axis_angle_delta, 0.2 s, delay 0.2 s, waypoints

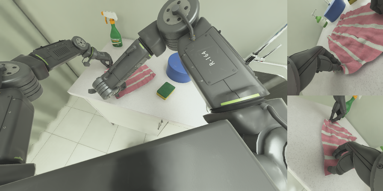R 452 38 923, -1 0 -100, 93 -36 -1, 33, tips 12 17 105, 20 62 105, 5 62 105, -8 33 55, -18 33 50. L 663 72 936, 16 -2 -99, -11 99 -4, 0, tips 12 -32 106, 20 -42 106, 6 -43 107, -9 -36 47, -18 -35 43. Camera 120 -17 1390, 50 -14 -86, -26 -97 0

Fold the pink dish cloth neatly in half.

right position: 0.0 0.0 -0.1; rotation: -0.03 1.00 -0.05 0.1; gripper: 2.2; thumb: 0.0 0.6 0.0; index: 0.0 -0.5 0.0; middle: 0.0 -0.5 0.0; ring: 0.0 0.0 0.0; little: -0.1 0.0 -0.1
left position: -1.6 -0.1 0.0; rotation: -0.13 0.77 -0.62 0.9; gripper: 0.1; thumb: 0.2 -2.2 -0.8; index: -0.2 0.9 -0.4; middle: -0.2 1.0 -0.5; ring: 0.0 0.1 0.0; little: 0.1 0.1 0.0
